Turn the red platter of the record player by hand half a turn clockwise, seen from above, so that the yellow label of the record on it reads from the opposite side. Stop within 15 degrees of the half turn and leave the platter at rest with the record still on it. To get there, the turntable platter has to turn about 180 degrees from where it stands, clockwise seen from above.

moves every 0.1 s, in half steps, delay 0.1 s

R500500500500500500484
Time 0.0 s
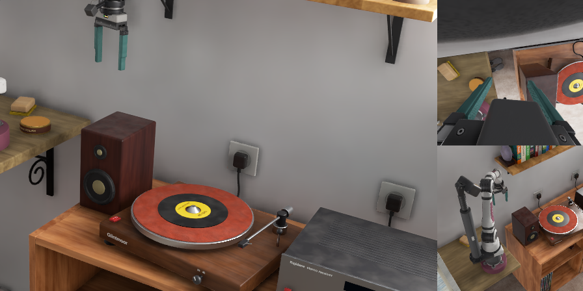C523 R439640707500600500578500437080

R490508497498500498500
R474520492496500494468
R459534477495502488500
R451548455493504483480
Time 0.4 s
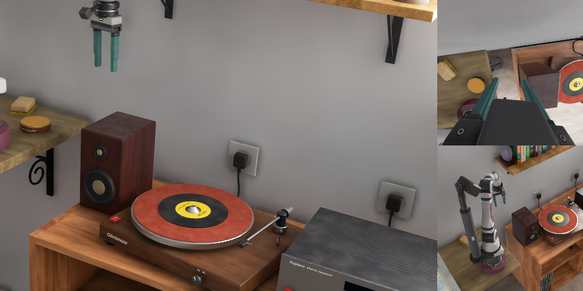C523 R435643706503600498578497437048

R463550431491504481500
R486540411489502481482
R511528399491502483500
R531518396493502487482
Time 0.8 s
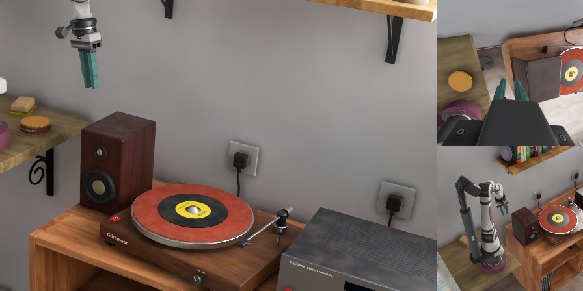C523 R430653690517598493575482436016

R545512399493502489500
R553508401491502491500
R559504402493502491500
R561504402493502491500
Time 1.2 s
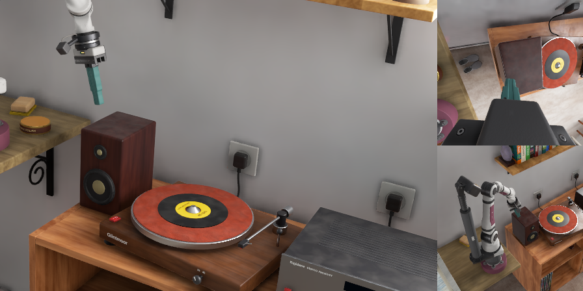C523 R439656669524597489572475436000

R565504404
R567504406494500494500
R568506409494500494500
R568508409494502494500
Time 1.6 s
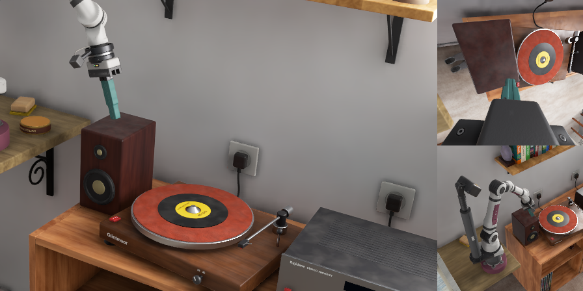C523 R453657649528595487571471436000

R570510411
R572512411496500496500
R572516413496500496500
R572520415496502496500
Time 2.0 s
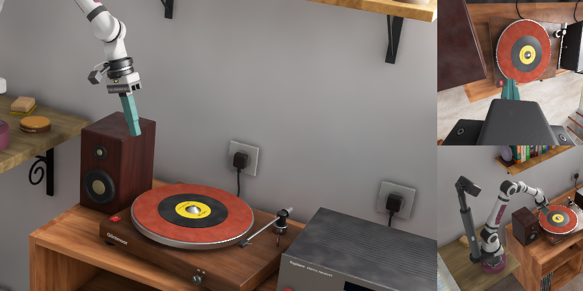C523 R468660631530594486570468436000

R572524417496502496500
R572530419496500494500
R572538421
R569546425496500496500
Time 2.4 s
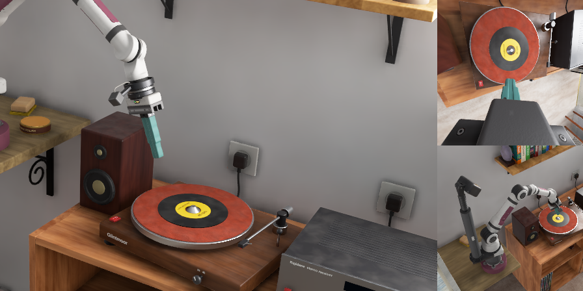C523 R483666614532594485569466436000

R565556432
R559568436
R550578447496500496500
R539584461
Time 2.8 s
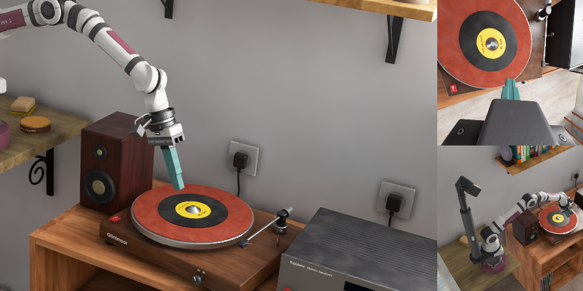C523 R495679600532593484569465436000

R528580472
R517572483
R511556491
R506538494
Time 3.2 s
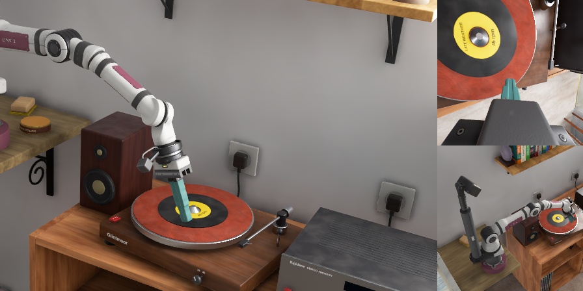C523 R500695595533593483568464437000

R502522498
R500510500500500498500
hold
hold
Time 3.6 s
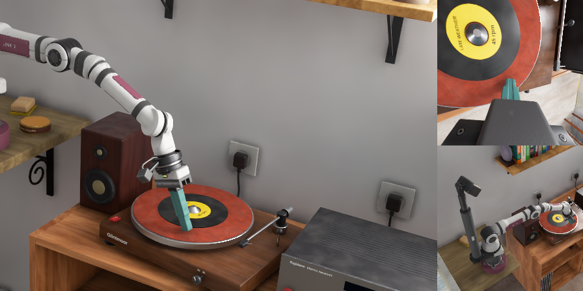C523 R501699594534592483568463437000

hold
R500502504
R498506506
R498510504
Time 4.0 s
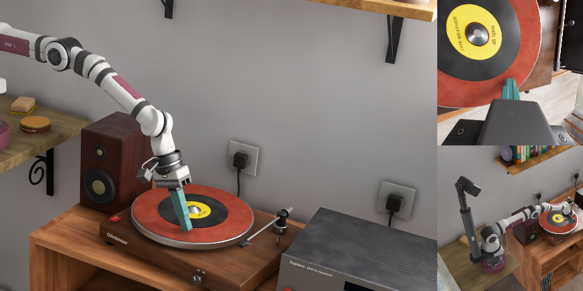C523 R501700595534592483568463437000

R496512502
R482510505504500504500
R463508511509500509500
R442508528515498513500
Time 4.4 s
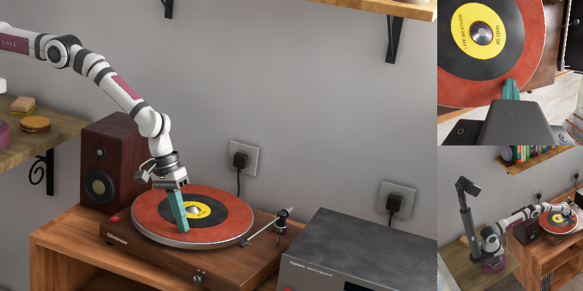C523 R498701596533593484568465436000

R429510545521498515500
R429510563523498516500
R439510576521498513500
R454510587519498511500
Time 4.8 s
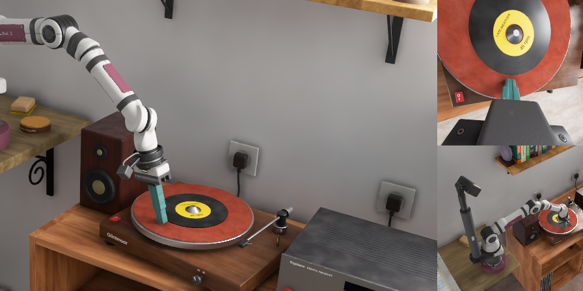C523 R486701604525597496572479433000

R470510592517498509500
R488510593516498505500
R503510594514498503500
R522510592512498501500
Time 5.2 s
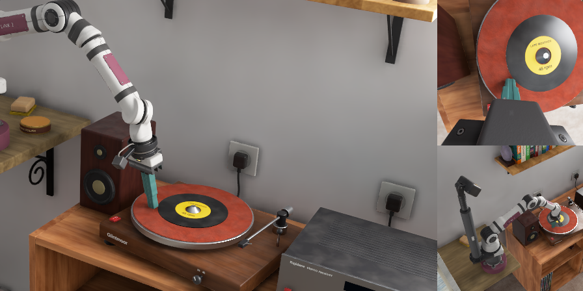C523 R479701625519598509573492432000

R536510587510498497500
R551508578509498493500
R563508569509498493500
R575508553507500490500
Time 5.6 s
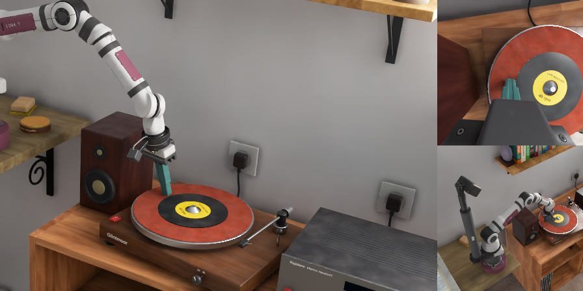C523 R488701642521596516574495432000

R581508540505500486500
R583508524501500484500
R575508511501500486500
R558508504501500488500
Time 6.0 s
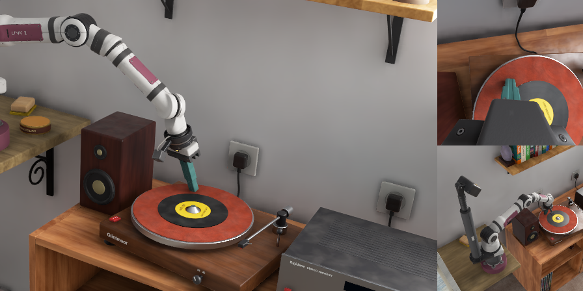C523 R505701649530594518573490432000

R538508501501502490500
R518508501
R506508502500500498500
hold
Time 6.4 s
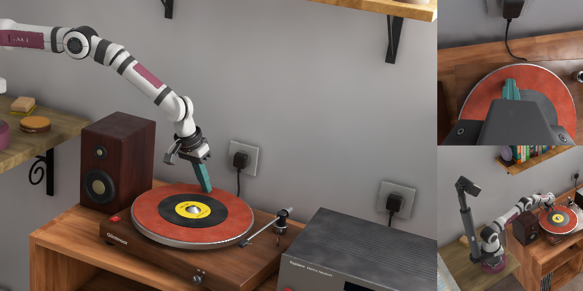C523 R512701649535592518571486431000

hold
R498500504
R498488504500500502516
R502470504
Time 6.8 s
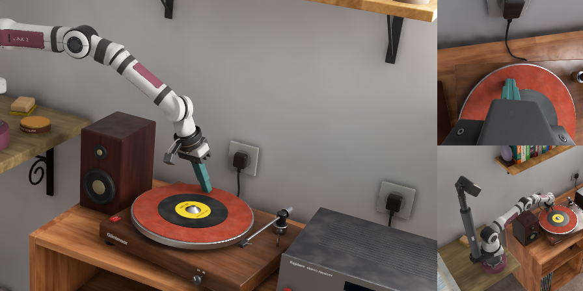C523 R512700649535592518572486432000

R502450502500500500540
R500434500500500500540
R500422500500500500540
R498424500502500500540
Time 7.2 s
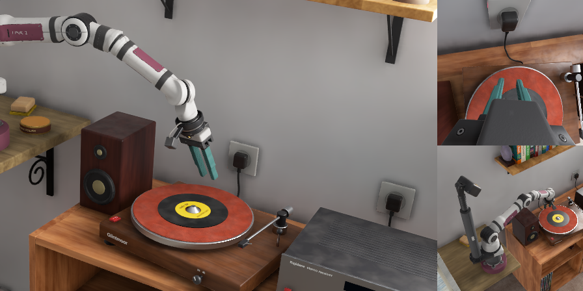C523 R512688649535592518571486432035

R498430500502500500538
R500448500
R500468500
R500486500
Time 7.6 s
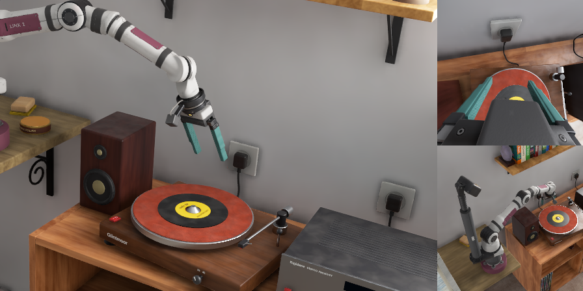C523 R512675649535592518571486431080

R500496500
hold
hold
hold
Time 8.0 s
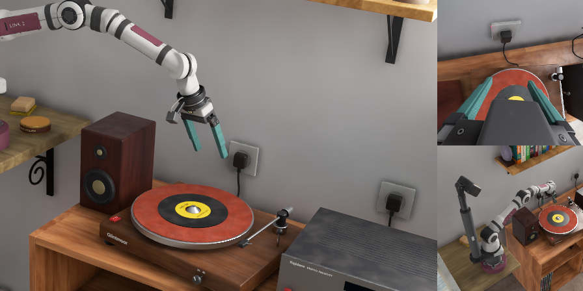C523 R512674649535592518571486431080

hold
hold
hold
hold
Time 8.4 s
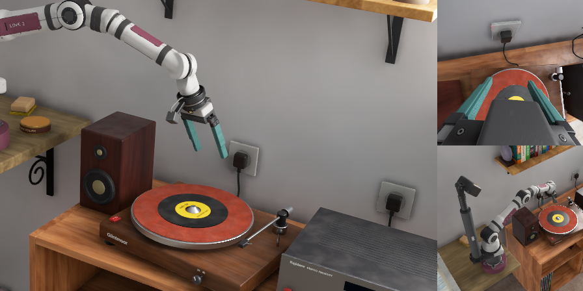C523 R512674649535592518571486431080

hold
hold
hold
hold
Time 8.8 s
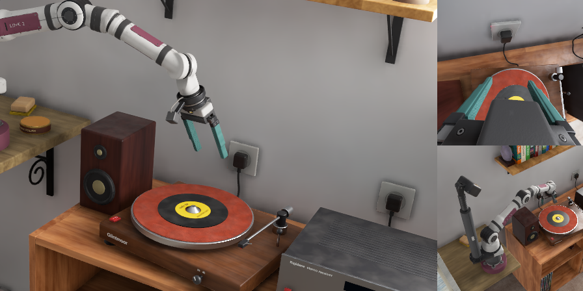C523 R512674649535592518571486431080

hold
hold
hold
hold
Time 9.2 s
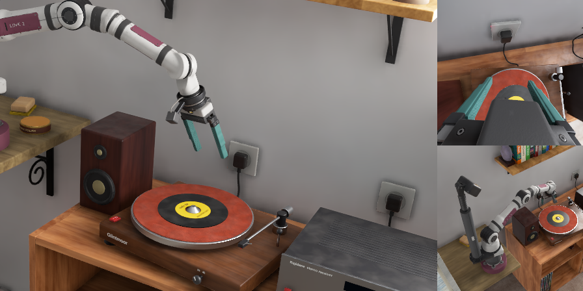C523 R512674649535592518571486431080

done
